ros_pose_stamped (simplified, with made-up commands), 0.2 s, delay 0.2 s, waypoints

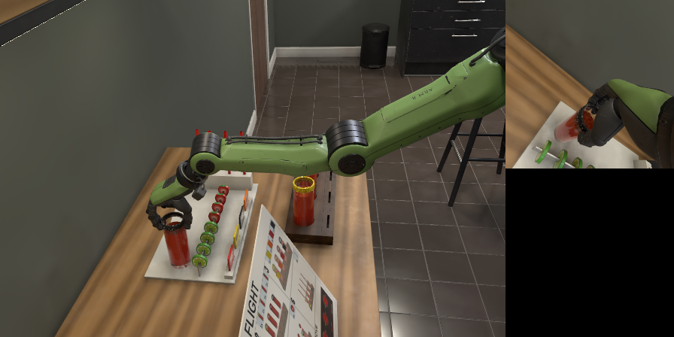R 710 -376 970, -4 -9 -99, 94 -35 0, 46, tips 15 16 125, 24 77 126, 6 77 125, -10 41 65. Base. Camera 651 470 1644, -13 -83 -55, -98 20 -6
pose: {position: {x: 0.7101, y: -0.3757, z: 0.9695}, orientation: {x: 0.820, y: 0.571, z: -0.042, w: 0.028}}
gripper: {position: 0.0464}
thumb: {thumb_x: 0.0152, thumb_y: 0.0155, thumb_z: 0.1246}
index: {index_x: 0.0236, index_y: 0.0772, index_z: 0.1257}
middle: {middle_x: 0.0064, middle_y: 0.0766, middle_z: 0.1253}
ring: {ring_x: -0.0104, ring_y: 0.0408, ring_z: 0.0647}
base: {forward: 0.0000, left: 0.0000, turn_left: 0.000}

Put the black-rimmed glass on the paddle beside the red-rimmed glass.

pose: {position: {x: 0.7111, y: -0.3716, z: 1.0378}, orientation: {x: 0.820, y: 0.570, z: -0.042, w: 0.029}}
gripper: {position: 0.0303}
thumb: {thumb_x: 0.0162, thumb_y: 0.0370, thumb_z: 0.1205}
index: {index_x: 0.0226, index_y: 0.0649, index_z: 0.1236}
middle: {middle_x: 0.0064, middle_y: 0.0645, middle_z: 0.1223}
ring: {ring_x: -0.0104, ring_y: 0.0413, ring_z: 0.0592}
base: {forward: 0.0002, left: 0.0000, turn_left: 0.001}
